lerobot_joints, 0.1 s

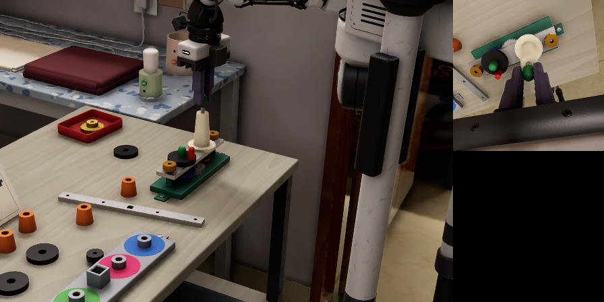R joints 62 96 -79 126 -79 94 59, 621 16 162, 1 0 -100, 12 -99 0, 15. Torso joints 623. Base. Camera -397 1015 716, 62 -66 -43, -71 -70 4
{"j1.pos": 61.5, "j2.pos": 96.3, "j3.pos": -79.5, "j4.pos": 126.4, "j5.pos": -79.2, "j6.pos": 94.4, "j7.pos": 58.8, "grip.pos": 14, "t1.pos": 623.3, "forward.pos": 0.0, "left.pos": 0.0, "turn_left.pos": 0.0}

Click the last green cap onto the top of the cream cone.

{"j1.pos": 61.6, "j2.pos": 96.2, "j3.pos": -79.8, "j4.pos": 126.7, "j5.pos": -79.5, "j6.pos": 94.1, "j7.pos": 58.9, "grip.pos": 0, "t1.pos": 623.4, "forward.pos": 0.0, "left.pos": 0.0, "turn_left.pos": 0.0}
